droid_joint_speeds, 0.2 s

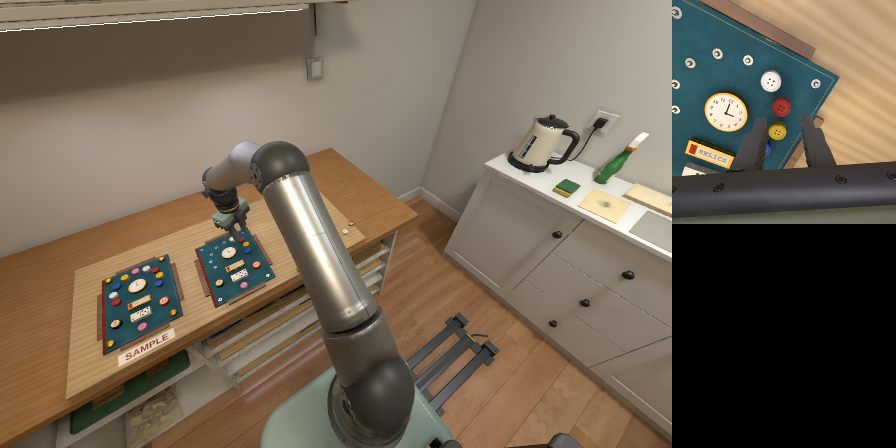R joints 5 49 18 77 -16 56 -15, 659 63 64, 0 0 -100, 52 -85 0, 32. Torso joints 487. Base. Camera 0 105 700, 58 -39 -72, -56 -83 0

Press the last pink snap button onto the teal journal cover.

[0.19, -0.37, -0.08, 0.55, 0.13, -0.21, 0.25, 0.71, 0.000, 0.000, 0.000, 0.00]
